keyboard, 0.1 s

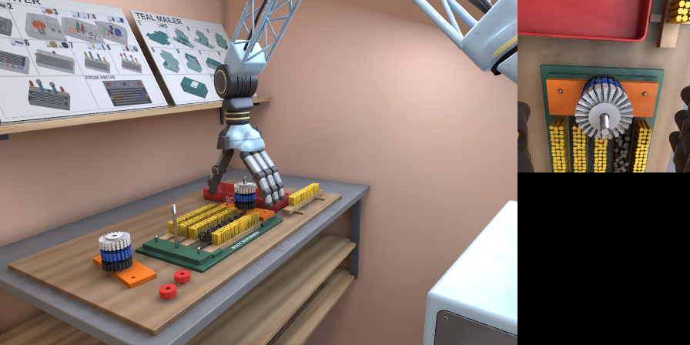R -49 287 965, 2 100 -1, 84 -3 -54, 152, tips 0 -98 173, 30 95 176, 0 95 176, -30 95 176. Camera 376, -1 24 97, 100 2 0

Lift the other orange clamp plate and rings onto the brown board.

> f10
